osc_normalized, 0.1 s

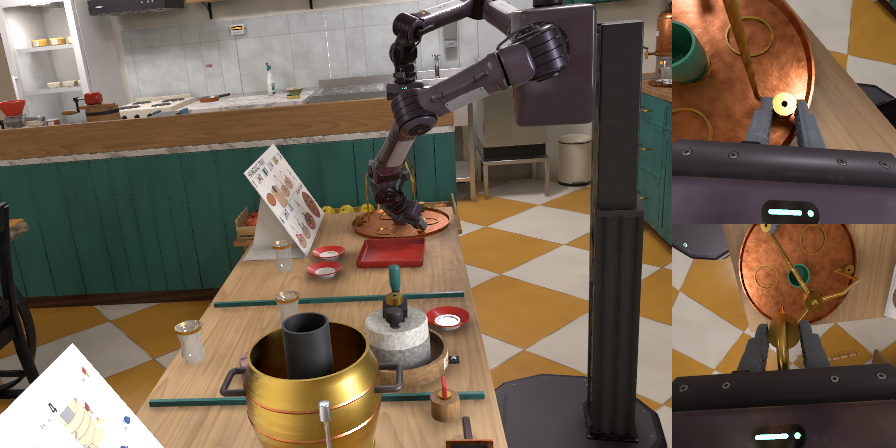R 464 -248 327, 1 1 -100, 99 15 1, 32. L 422 -123 36, -34 -63 -70, -88 47 1, 23. Base. Camera 88 1716 651, 29 -91 -30, -96 -28 -10

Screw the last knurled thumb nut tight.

[-0.003, 0.004, 0.002, 0.000, 0.000, 0.000, 0.61, -0.001, 0.002, 0.001, 0.000, 0.000, 0.000, 0.31, 0.000, 0.000, 0.000]
